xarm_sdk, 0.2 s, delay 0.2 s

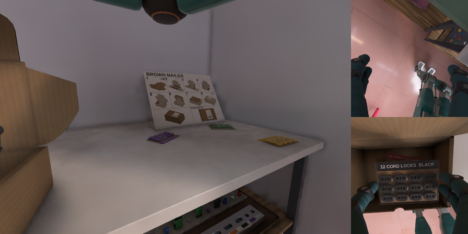R 426 131 886, 21 -6 -98, -10 -99 4, 103, tips 0 -63 146, 12 58 147, -12 58 146. L 277 454 913, 7 3 -100, 50 -87 1, 126, tips 0 75 145, 12 -74 147, -12 -74 147. Base. Camera 176 -44 954, 86 -47 -18, -48 -88 0
right.set_servo_cartesian([426.1, 130.7, 886.3, 177.6, -12.3, -5.2])
right.set_gripper_position(695)
right.move_thumb(0.0, -62.5, 145.7)
right.move_index(11.5, 57.8, 147.0)
right.move_middle(-11.5, 57.6, 146.0)
left.set_servo_cartesian([276.9, 454.3, 913.2, 179.5, -4.3, 30.1])
left.set_gripper_position(850)
left.move_thumb(0.0, 75.3, 145.2)
left.move_index(11.5, -74.1, 146.8)
left.move_middle(-11.5, -73.8, 146.7)
base.move(0.0, 0.0, 0.0)

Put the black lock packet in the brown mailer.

right.set_servo_cartesian([431.3, 151.8, 886.4, 178.1, -12.5, -5.3])
right.set_gripper_position(594)
right.move_thumb(0.0, -50.7, 147.1)
right.move_index(11.5, 50.2, 147.6)
right.move_middle(-11.5, 45.9, 147.1)
left.set_servo_cartesian([276.8, 454.0, 913.3, 179.5, -4.4, 30.0])
left.move_thumb(0.0, 75.2, 145.3)
left.move_index(11.5, -73.6, 146.7)
left.move_middle(-11.5, -73.7, 146.8)
